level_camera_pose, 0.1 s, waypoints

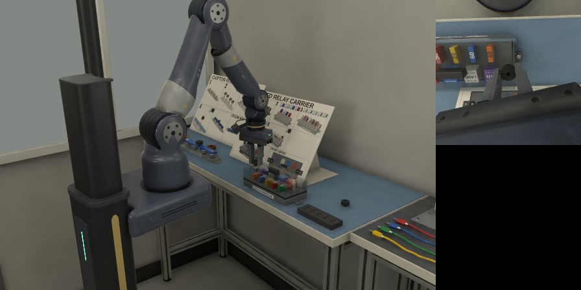R 116 553 1443, 0 100 0, -76 0 65, 25. Base. Camera 636, -1 32 95, 100 3 0
R529638611500600500424500565025 B500500500

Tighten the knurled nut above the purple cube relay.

R529638611500600500423500564035 B500501500
